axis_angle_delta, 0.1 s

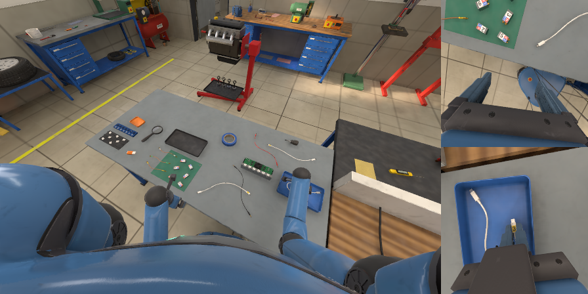R 436 -402 26, -11 -38 -92, -96 27 0, 10. L 273 269 140, 22 6 -97, -22 -97 -11, 94. Base. Camera 102 12 873, 58 10 -81, 16 -99 0

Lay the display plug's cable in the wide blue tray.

right position: 0.0 0.0 0.0; gripper: 2.2
left position: 0.0 0.0 0.0
base: 0.0 0.0 0.0
